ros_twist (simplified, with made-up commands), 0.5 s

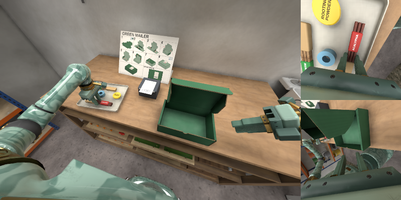R 403 -223 972, 0 71 -70, 2 -70 -71, 30. L 448 445 819, 0 0 -100, -100 -9 0, 22. Base. Head 17 50. Camera 170 22 1297, 61 19 -77, 29 -96 0

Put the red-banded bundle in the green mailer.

right_twist: {linear: {x: 0.000, y: 0.000, z: 0.000}, angular: {x: 0.00, y: 0.00, z: 0.00}}
right_gripper: {position: 0.030}
left_twist: {linear: {x: 0.000, y: -0.001, z: 0.040}, angular: {x: 0.00, y: -0.01, z: 0.00}}
left_gripper: {position: 0.016}
cmd_vel: {linear: {x: 0.000, y: 0.000}, angular: {z: 0.000}}
head: {pan: 0.00, tilt: 0.00}
